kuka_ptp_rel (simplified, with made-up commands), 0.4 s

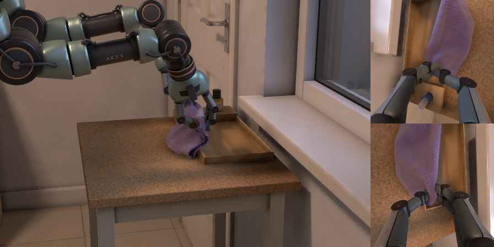R joints 27 -9 71 9 -77 0, 640 -92 81, 34 30 -89, 94 -2 35, 1, tips 0 -10 146, 12 7 148, -12 9 148. L joints 27 -9 74 11 -77 4, 644 87 97, 37 -34 -86, -93 -10 -36, 0, tips 0 8 139, 12 8 142, -12 -7 142. Torso joints 771. Base. Camera 370 -1435 510, 16 94 -30, 99 -17 0

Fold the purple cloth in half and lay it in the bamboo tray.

R: PTP_REL {A1 2.08, A2 -0.82, A3 -9.38, A4 -3.61, A5 16.89, A6 -0.98}
R: GRIP(0.0)
L: PTP_REL {A1 2.66, A2 -0.97, A3 -11.26, A4 -5.18, A5 17.01, A6 -1.05}
